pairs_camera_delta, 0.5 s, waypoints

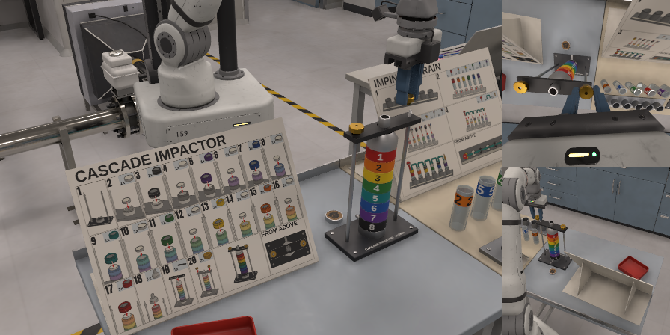R 304 -140 970, 4 86 51, 76 -36 55, 27. Base. Camera 683, -3 -86 -51

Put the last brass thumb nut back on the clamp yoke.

position x=+6 y=+5 z=-10 rotation rx=-0.3 ry=-0.3 rz=-0.2 grip=-27
